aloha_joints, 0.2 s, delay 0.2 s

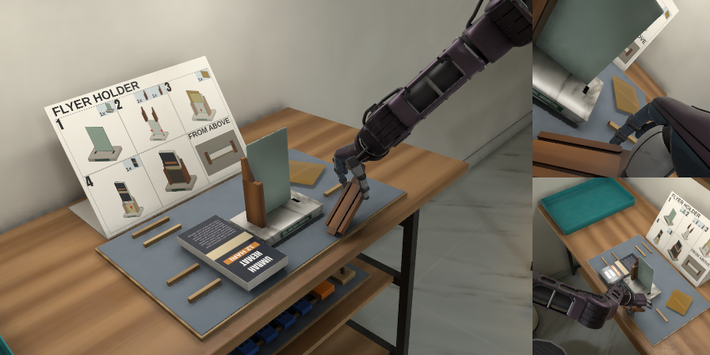R joints 35 69 -80 84 12 -44 100, 420 -473 88, 0 -12 -99, 80 -60 7, 57, tips 11 -5 104, 17 48 106, 3 82 105, -11 82 102, -23 83 89. Torso joints 866. Base. Camera 204 427 634, 35 -80 -49, -93 -36 -8
[0.611, 1.198, -1.404, 1.459, 0.214, -0.761, 1.737, 0.71, 0.011, -0.005, 0.104, 0.017, 0.048, 0.106, 0.003, 0.082, 0.105, -0.011, 0.082, 0.102, -0.023, 0.083, 0.089, 0.866, 0.000, 0.000, 0.000]

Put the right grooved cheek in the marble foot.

[0.742, 1.265, -1.416, 1.660, 0.332, -0.926, 1.642, 0.53, 0.012, -0.001, 0.105, 0.017, 0.043, 0.104, 0.003, 0.082, 0.105, -0.011, 0.082, 0.102, -0.023, 0.083, 0.088, 0.866, 0.000, 0.000, 0.000]
